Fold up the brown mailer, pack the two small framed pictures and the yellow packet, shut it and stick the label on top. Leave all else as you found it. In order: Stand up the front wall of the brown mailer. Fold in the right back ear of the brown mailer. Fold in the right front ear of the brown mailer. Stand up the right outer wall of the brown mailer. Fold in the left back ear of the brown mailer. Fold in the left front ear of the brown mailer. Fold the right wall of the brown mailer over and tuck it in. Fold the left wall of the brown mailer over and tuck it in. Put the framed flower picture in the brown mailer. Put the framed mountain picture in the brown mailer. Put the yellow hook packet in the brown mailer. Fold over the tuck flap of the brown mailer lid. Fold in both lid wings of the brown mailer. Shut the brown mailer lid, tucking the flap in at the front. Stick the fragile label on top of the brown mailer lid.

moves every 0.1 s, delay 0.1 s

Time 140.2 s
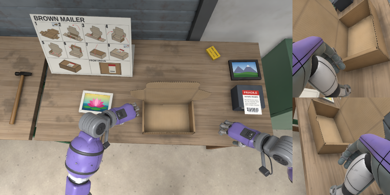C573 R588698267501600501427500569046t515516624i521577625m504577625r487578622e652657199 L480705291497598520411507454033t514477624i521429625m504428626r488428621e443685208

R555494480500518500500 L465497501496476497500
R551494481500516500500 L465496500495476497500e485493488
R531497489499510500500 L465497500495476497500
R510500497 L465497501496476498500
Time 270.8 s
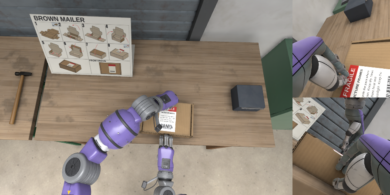C573 R520723267506569572506428569017t515530624i521563626m504563625r488563622e573719167 L526709303506600504418507443000t514458623i522449626m504451625r488449622e449671239

R500501502 L500509501
R500501502m500501501 L500508500
R500501503499501500500 L499508500
L492508498t501494499i499505499m500501500
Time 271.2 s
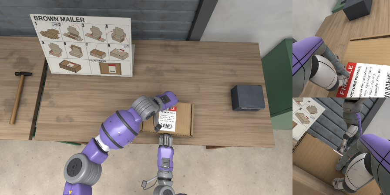C573 R520723268506569572506428569017t515530624i521563626m504563625r488563622e573719167 L526712304506600505418508443000t514458623i522449625m504451625r488449622e450673238

R500501502 L486508494t501493498i499505498e482503499
R500501502500500500500m500502501 L486509486
Rm500503501 L491509479i499507497
L495509475
